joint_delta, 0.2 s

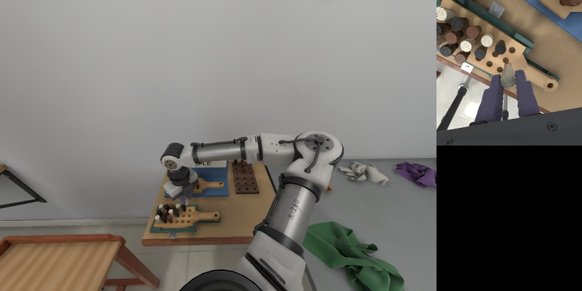R joints 42 107 -92 130 102 -79 38, 581 144 137, 1 -1 -100, 75 -66 2, 17. Torso joints 642. Base. Camera 257 4 647, 80 3 -60, 4 -100 0

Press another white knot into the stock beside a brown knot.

R447508500523504511574483
